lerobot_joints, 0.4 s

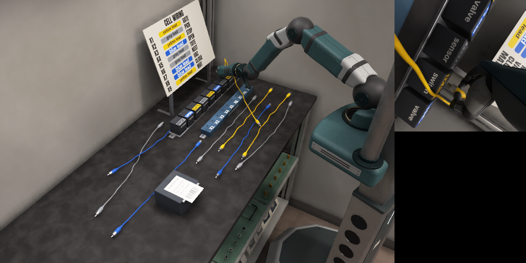R joints 3 65 81 -40 -83, 825 -66 96, 71 -63 -31, 64 76 -8, 2, tips 19 33 107, 19 55 109, 6 46 62. Torso joints 730. Base. Camera -352 1096 1027, 59 -50 -63, -64 -77 0
{"j1.pos": 2.6, "j2.pos": 65.5, "j3.pos": 81.4, "j4.pos": -39.9, "j5.pos": -82.9, "grip.pos": 2, "thumb_x.pos": 19.4, "thumb_y.pos": 33.1, "thumb_z.pos": 106.8, "index_x.pos": 18.5, "index_y.pos": 55.1, "index_z.pos": 109.2, "middle_x.pos": 6.4, "middle_y.pos": 45.6, "middle_z.pos": 62.1, "t1.pos": 730.2, "forward.pos": 0.0, "left.pos": 0.0, "turn_left.pos": 0.0}

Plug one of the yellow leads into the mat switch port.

{"j1.pos": 2.3, "j2.pos": 66.4, "j3.pos": 81.3, "j4.pos": -40.6, "j5.pos": -82.8, "grip.pos": 0, "thumb_x.pos": 18.6, "thumb_y.pos": 38.0, "thumb_z.pos": 102.8, "index_x.pos": 21.0, "index_y.pos": 43.6, "index_z.pos": 102.2, "middle_x.pos": 6.4, "middle_y.pos": 45.7, "middle_z.pos": 62.2, "t1.pos": 730.2, "forward.pos": 0.0, "left.pos": 0.0, "turn_left.pos": 0.0}
